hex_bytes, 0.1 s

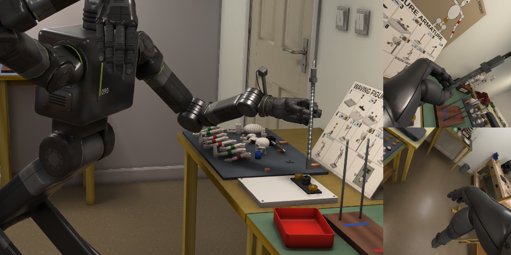R -123 189 1206, 0 100 0, 9 0 -100, 96, tips 15 -12 123, 21 106 124, 4 106 125, -13 107 122, -28 104 102. L 349 389 1704, 27 1 -96, -96 -2 -27, 6, tips 14 -36 124, 24 -56 126, 5 -57 125, -10 -43 56, -22 -42 51. Base. Camera 617, 1 25 97, 100 -3 0

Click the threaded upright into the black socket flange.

8008008008008008000008008008008008008008008008008008008008008008007E97FD806800800800FFF800800800800800800800800800800800800800800800800800800
